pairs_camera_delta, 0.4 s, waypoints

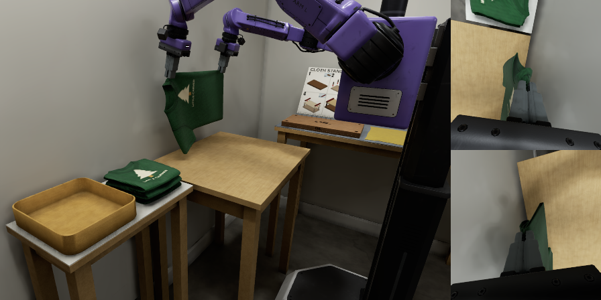R -17 -359 1238, -26 86 45, 83 43 -35, 4. L -189 -261 951, -26 86 45, -83 -43 35, 4. Base. Camera 1149, 4 -94 -34

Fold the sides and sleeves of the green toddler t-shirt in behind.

R: position x=+5 y=+25 z=+6 rotation rx=+0.3 ry=-0.3 rz=+0.6 grip=-1 | L: position x=+5 y=+24 z=+6 rotation rx=+0.2 ry=-0.2 rz=+0.6 grip=+1 | base forward=+0 left=+0 turn_left=+0.0
